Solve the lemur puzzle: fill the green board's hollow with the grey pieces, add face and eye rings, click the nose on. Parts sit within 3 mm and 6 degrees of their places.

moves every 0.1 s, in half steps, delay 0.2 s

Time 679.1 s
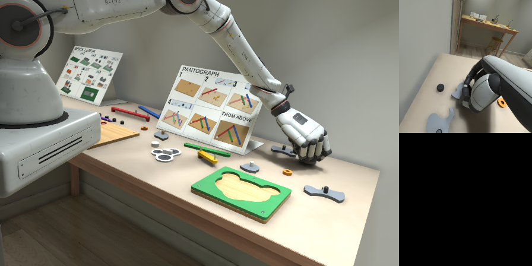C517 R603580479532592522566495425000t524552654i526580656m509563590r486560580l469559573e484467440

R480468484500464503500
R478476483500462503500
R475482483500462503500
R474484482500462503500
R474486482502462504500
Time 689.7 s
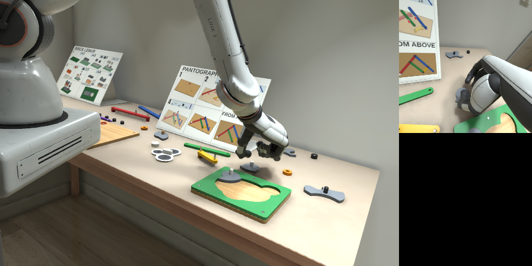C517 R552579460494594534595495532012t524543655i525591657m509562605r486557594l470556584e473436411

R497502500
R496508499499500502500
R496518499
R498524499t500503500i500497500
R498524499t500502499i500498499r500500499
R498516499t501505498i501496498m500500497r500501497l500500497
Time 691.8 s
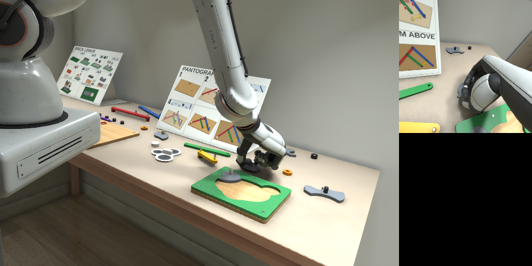C517 R551586460493594533595496532000t524551654i526580656m509562604r486557593l470556583e477440412

Rm500500495r500500496l501501496
Rr500500496
Rm500500496r500501496l500501497
R498494499m500500496r500501496l500501497
R498488499
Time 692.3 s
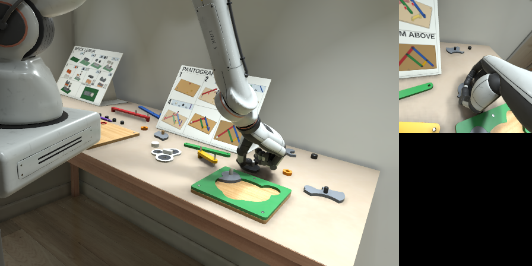C517 R551586460493594533595496532000t525552654i526580656m509561596r486557586l470557577e477440412

R498472499501504498500m500501496r499501496l500501497
R499450494501510498500
R500436480500518500500
R503434457500528500500m500502498r500502499l500501499
R505448435499534502500
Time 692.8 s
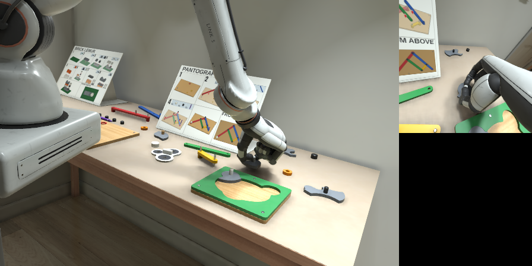C517 R552577458496594534597495525000t525552654i526580656m509562590r486559580l469559573e471433410

R507468417499536502500
R508484402497536500500
R509496395497536500500
R509510398498534499500
R508528402498532499500
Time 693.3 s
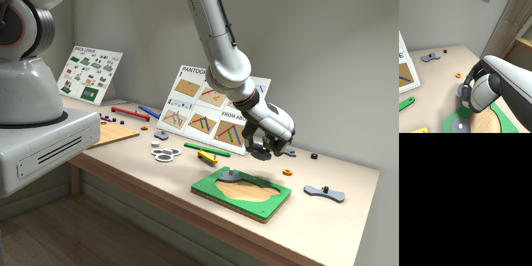C517 R554569438506594534600495495000t525552654i526580656m509564589r486560580l469560572e462426403

R507540427497524500500
R504546460497514500500
R500540487
R500522497
R498508499
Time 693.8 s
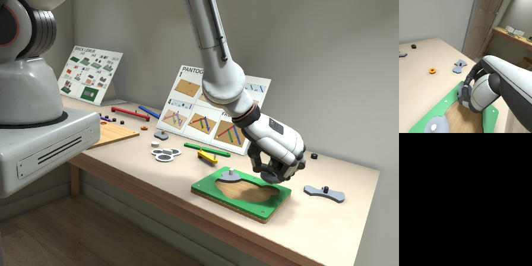C517 R556579420513594532597496474000t525552654i526580656m509564589r486560580l469560572e469430400

hold
hold
hold
hold
hold
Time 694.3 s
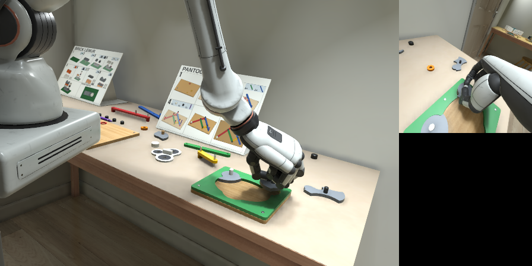C517 R556580419513594531597495474000t525552654i526580656m509564589r486560580l469560572e470431400

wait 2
R497502500
R496504502499498502500
R494506501
R497506500
R497506500
R497506500
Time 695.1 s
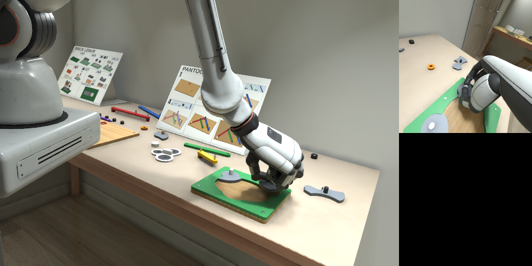C517 R556581419512594531597496475000t525552654i526580656m509564589r486560580l469560572e471432400

R497506500
R500506500
R502506501
R499506502
R499498502
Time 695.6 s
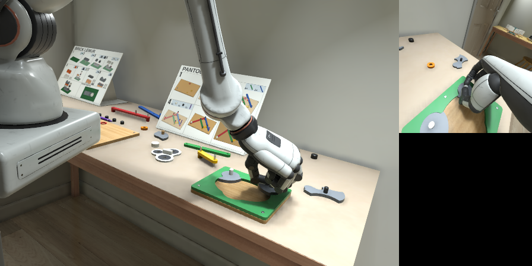C517 R556583419512594531597496475000t524552654i526580656m509564589r486560580l469560572e472433400

hold
hold
hold
hold
hold
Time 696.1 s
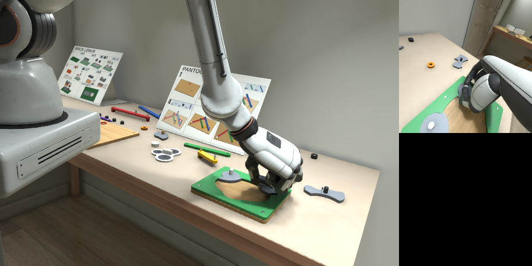C517 R556583420512594531597496475000t524552654i526580656m509564589r486560580l469560572e472433400

R498492499
R498488499
R497486500
R497486500
hold
hold
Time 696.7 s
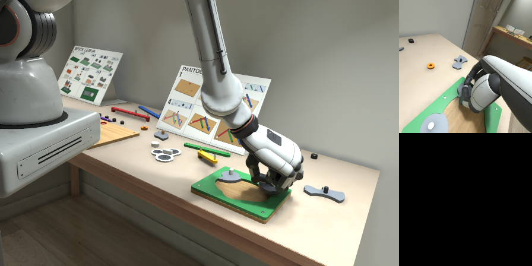C517 R556581419512594531597496475000t525552654i526580656m509564589r486560580l469560572e470431400

R499498502
hold
hold
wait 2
R497498500497504500500
R496500502
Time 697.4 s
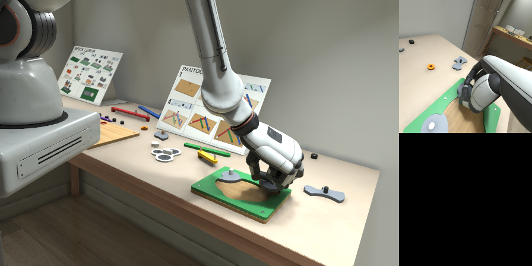C517 R556580419512594531597496475000t525552654i526580656m509564589r486560580l469560572e470431400

R496504502
R497506500
R498506499
R500506500
R500506500
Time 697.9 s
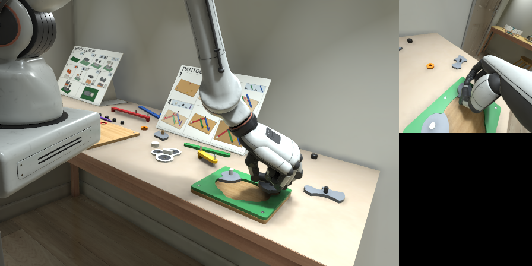C517 R555582419512595529596496474000t525552654i526580656m509564589r486560580l469560572e470432401

R499506502
R499506502
R499504502
hold
Rt501502500i501497499
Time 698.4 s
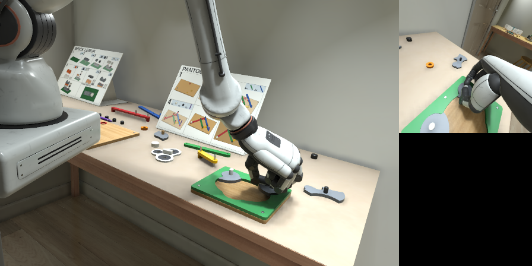C517 R556584420512595529596496473000t524552654i526580656m509564589r486560580l469560572e472433401

Rt501500500i500499500
Rt500499500i500501500
Rt500498499i500502499
Rt500498499i500502499
Rt500497500i500503500
